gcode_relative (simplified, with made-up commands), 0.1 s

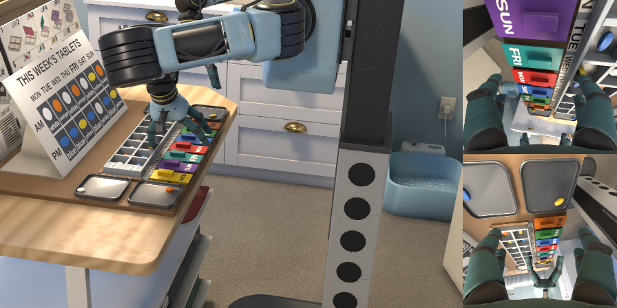R 344 -188 890, -13 44 -89, -99 -2 14, 112, tips 18 -66 131, 19 66 131, -19 66 131, -19 -66 131. L 316 22 838, -12 -44 -89, 99 1 -14, 112, tips 18 66 131, 19 -66 131, -19 -66 131, -19 66 131. Base. Camera -84 1421 1492, 17 -88 -43, -98 -21 3

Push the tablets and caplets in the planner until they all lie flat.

G4 P0
